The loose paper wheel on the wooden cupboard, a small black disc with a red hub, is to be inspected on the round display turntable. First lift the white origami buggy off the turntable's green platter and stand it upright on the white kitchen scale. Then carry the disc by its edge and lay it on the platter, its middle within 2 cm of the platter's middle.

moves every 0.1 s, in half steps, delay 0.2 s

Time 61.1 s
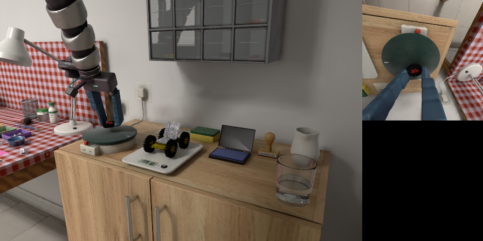C516 R433568473503593537403494524043e421446411

R502496496
R505496494
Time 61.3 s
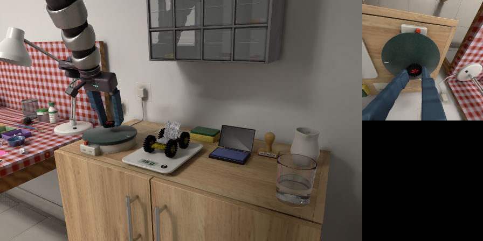C516 R433568473503593537403494524043e421446411

hold
hold
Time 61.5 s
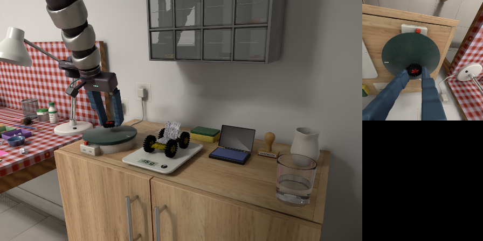C516 R434568473503593537403494524043e421446411

R500496497
hold
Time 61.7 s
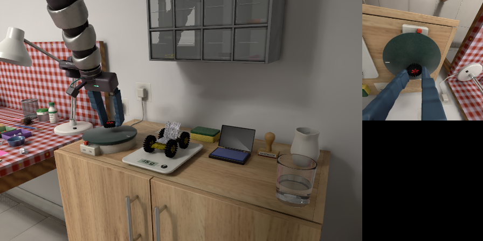C516 R434567473503593537403494524043e422446410

R499500496
R499508488
R498516481
R498518484
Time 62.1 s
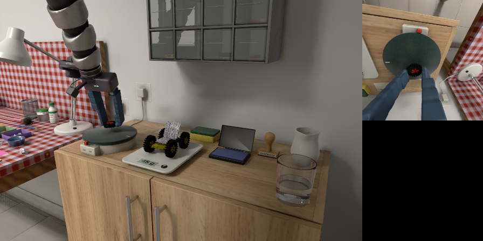C516 R434568473503593537403494524043e422446410

R497512492
R499504496
